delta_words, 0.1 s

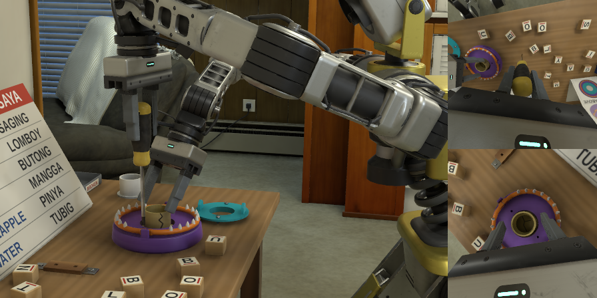R -123 449 1343, -37 85 -36, -70 0 71, 72. L -128 263 1139, 3 100 -2, -56 0 -83, 31. Base. Camera 522, 0 25 97, 100 -1 0

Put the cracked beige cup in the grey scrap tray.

R down 17 L right 0 close 10 B500500500
